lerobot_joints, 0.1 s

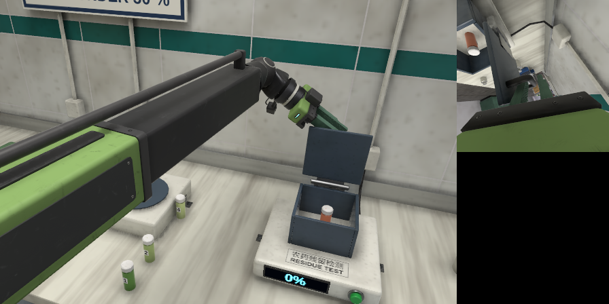R joints 53 373 -55 -75 97, 460 -888 285, -49 -68 -55, 69 -69 24, 25. Torso joints 727. Camera -127 -260 651, 78 -41 -47, -45 -89 3
{"j1.pos": 53.2, "j2.pos": 372.7, "j3.pos": -55.3, "j4.pos": -75.4, "j5.pos": 96.9, "grip.pos": 22, "t1.pos": 726.5}

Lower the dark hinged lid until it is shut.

{"j1.pos": 53.2, "j2.pos": 373.2, "j3.pos": -55.0, "j4.pos": -75.5, "j5.pos": 96.8, "grip.pos": 9, "t1.pos": 726.5}
